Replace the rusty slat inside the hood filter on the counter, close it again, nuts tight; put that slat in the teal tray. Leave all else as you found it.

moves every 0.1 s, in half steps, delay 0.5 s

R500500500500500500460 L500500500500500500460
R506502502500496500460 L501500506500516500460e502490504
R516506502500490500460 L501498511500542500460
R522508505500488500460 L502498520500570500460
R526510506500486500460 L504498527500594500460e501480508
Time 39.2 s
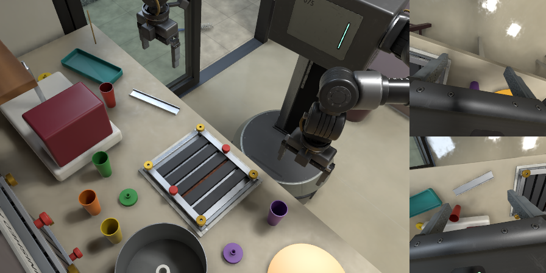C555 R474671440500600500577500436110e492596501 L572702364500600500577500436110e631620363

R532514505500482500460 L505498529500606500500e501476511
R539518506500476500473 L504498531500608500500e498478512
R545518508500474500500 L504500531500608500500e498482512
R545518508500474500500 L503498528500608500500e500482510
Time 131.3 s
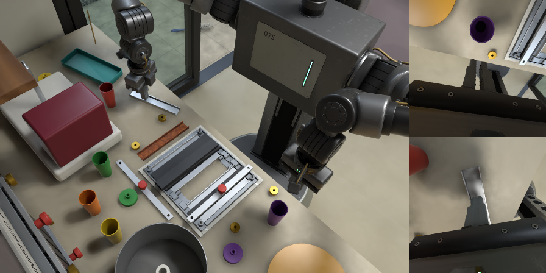C555 R456721444500600500545500590000e433630496 L564696347500600500431500572008e618605324

hold
hold
hold
R502490501
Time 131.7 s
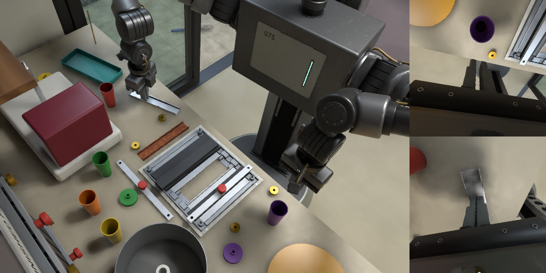C555 R456722444500600500545500590006e432631495 L564696347500600500431500572008e618605324

R502476501
R500458500
R502446497500498500500
R513438477500490500500
R526440454500480500500
R537462430502472501500e516450421
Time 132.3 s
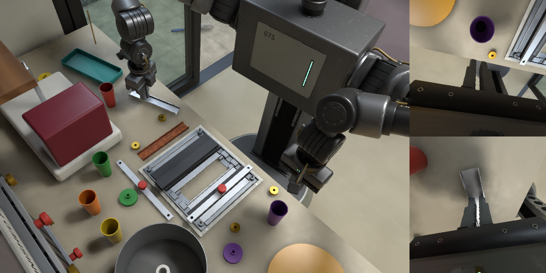C555 R456721444500600500545500589007e433631496 L564696347500600500431500572008e618605324

R545488413500466500500e519462395
R549500409500462500500
R549500409500462500500
R551500410498462499500
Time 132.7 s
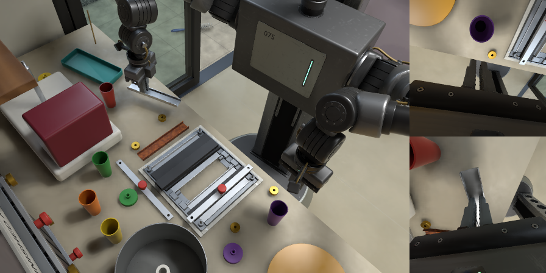C555 R458709441500600500540500592007e435624496 L564696347500600500431500572008e618605324

R551500410498462499500
R549500412500462500500e541490405
R548500410500462500500e545492411
R549498409498462499500e550496414
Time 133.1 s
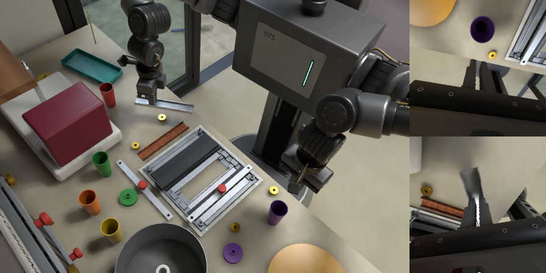C555 R468706422499600500514500599007e439616475 L564696347500600500431500572008e618605325

R551500410498462499500e552498418
R549500412498464499500
R549500409500462500500
R549500409499462502500
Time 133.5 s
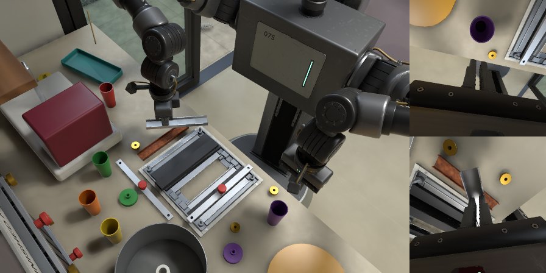C555 R479706403500600501485499599007e446614453 L564696347500600500431500572008e618605325

R549502412497464500500
R543512419498466499500
R536524432500470500500
R522536459499482502500
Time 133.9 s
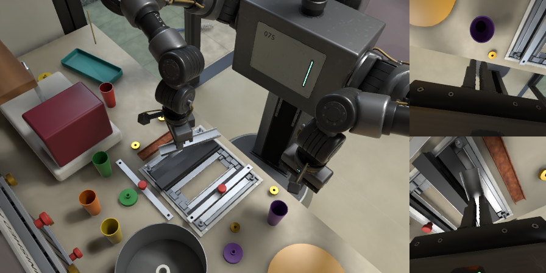C555 R490706383500600501458499591007e458614434 L564696347500600500431500572008e618605325

R508540486e508522483
R497526500e497510498
R498508503
hold
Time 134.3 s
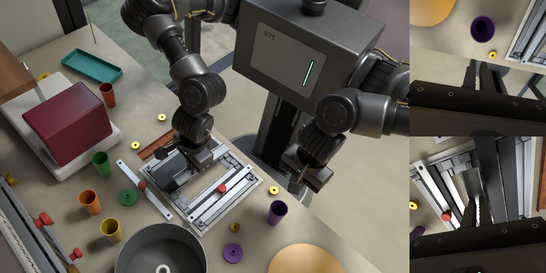C555 R500708364500600501435499576007e473616418 L564696347500600500431500572008e618605325

hold
hold
hold
R496502499495500503500
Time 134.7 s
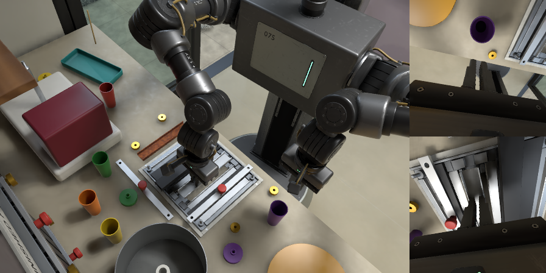C555 R502714360500600500431499572007e478620413 L564696347500600500431500572008e618605325

R494508498490500510500
R497514498
R498518499
R500518500
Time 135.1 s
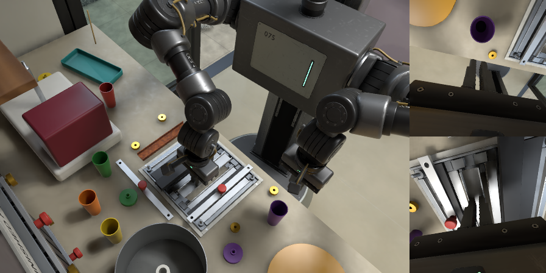C555 R502714360499600500431499572007e477620413 L564696347500600500431500572008e618605325

R500514500
R502508504
R505504507
R505502507500500500500
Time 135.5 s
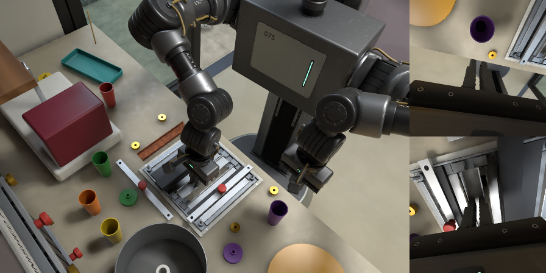C555 R501717360495600496431500572007e477621413 L564696347500600500431500572008e618605325

R503504502502500497500
R502508501504500495500
R500510500505500494500
R498508499505500494500
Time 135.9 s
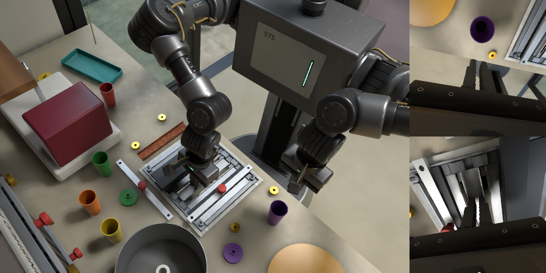C555 R501719360495600496431500573007e477623412 L564696347500600500431500572008e618605325

R497506498504500495500
R498504499
R500502500500500500495
hold
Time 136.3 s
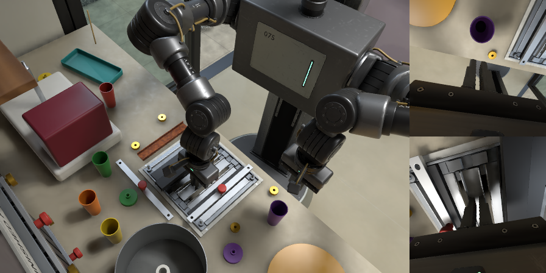C555 R502721361498600497432500573007e476624412 L564696347500600500431500572008e618605325

R500500500
hold
hold
hold
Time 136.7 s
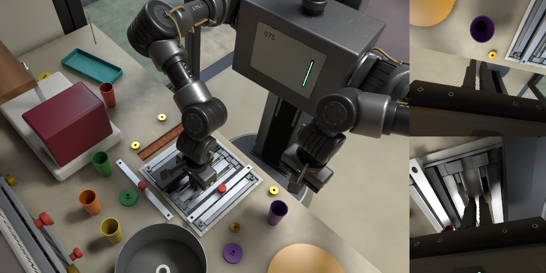C555 R501722360500600500432500573007e476626411 L564696347500600500431500572008e618605325

hold
hold
R500480500
R499456502
R491436505
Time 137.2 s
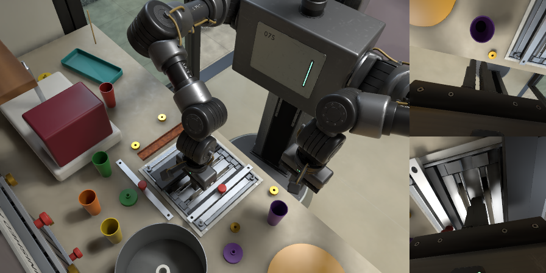C555 R501722360500600500432500573000e476626411 L564696347500600500431500572008e618605325

R476428511500500500538
R453444521
R435470528
R440488524e472484532
R459494516
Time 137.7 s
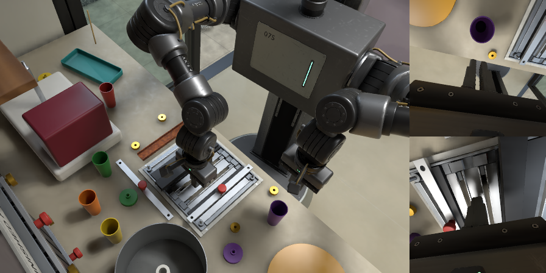C555 R501715360500600500431501573000e476623413 L564696347500600500431500572008e618605325

R483498509
hold
R500500500
hold
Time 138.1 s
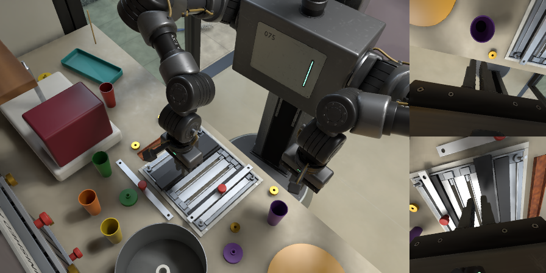C555 R490705365500600499432501573020e471615420 L564696347500600500431500572008e618605325

R500502500
R500514500
R500528500
R500532503
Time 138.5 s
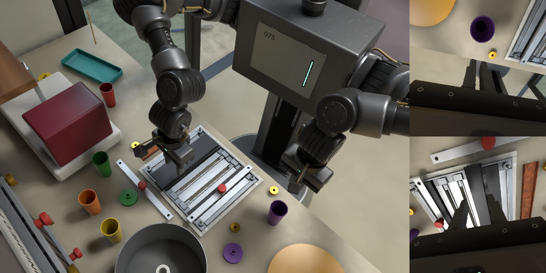C555 R486705367500600500431501573038e468614424 L564696347500600500431500572008e618605325

R499528502502500501500
R499518502
R500512500
R500506500
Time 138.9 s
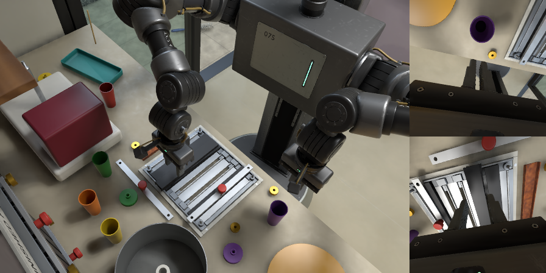C555 R486707367500600500432501573038e468614423 L564696347500600500431500572008e618605325

R500502500500500500486
R500502500
hold
hold
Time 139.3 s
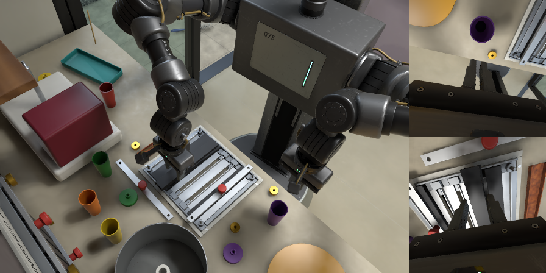C555 R486712367500600500431500573038e467618421 L564696347500600500431500572008e618605325

hold
hold
hold
R508488496
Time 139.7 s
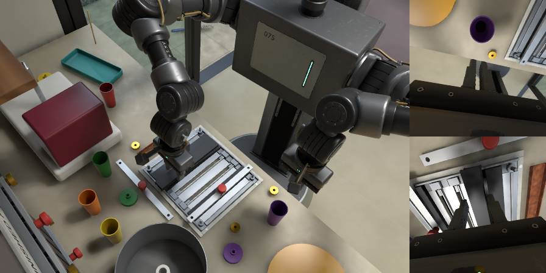C555 R486713367500600501432500573031e467619421 L564696347500600500431500572008e618605325

R516480490
R530486478501500498500
R545498469502500497500
R550504463502500497500
R550504463502500497500
R543504468
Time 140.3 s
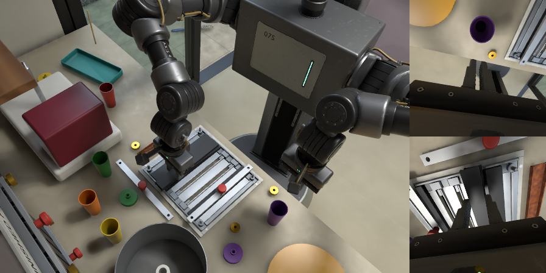C555 R487712366500600500432500573029e468619421 L564696347500600500431500572008e618605325

R535504474501500498500
R518502486
R505500497
hold
